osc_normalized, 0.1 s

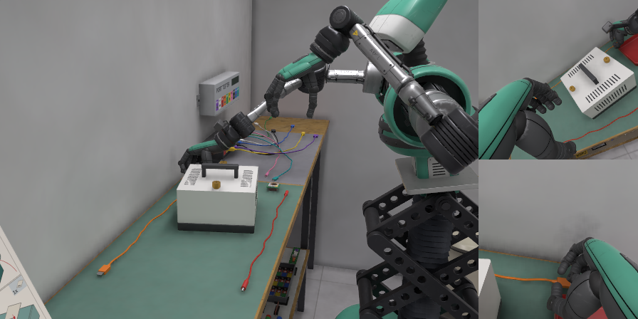R 685 89 37, 22 36 -91, 94 -31 11, 5, tips 17 33 106, 18 62 107, 6 43 74, -10 40 66, -21 39 59. L 373 332 308, 0 0 -100, -100 0 0, 61, tips 15 -9 125, 21 -85 126, 4 -85 125, -12 -86 122, -27 -87 110. Base. Camera 299 1426 538, 17 -94 -30, -98 -18 1

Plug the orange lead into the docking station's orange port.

[0.012, 0.011, -0.015, 0.013, 0.003, -0.024, 0.89, 0.000, 0.000, 0.000, 0.000, 0.000, 0.000, 0.000, 0.000, 0.000, 0.000, 0.000, 0.000, 0.000, 0.000, 0.000, 0.000, 0.000, 0.000, 0.000, 0.000, 0.000, -0.27, 0.000, 0.000, 0.000, 0.000, 0.000, 0.000, 0.000, 0.000, 0.000, 0.000, 0.000, 0.000, 0.000, 0.000, 0.000, 0.000, 0.000, 0.000]
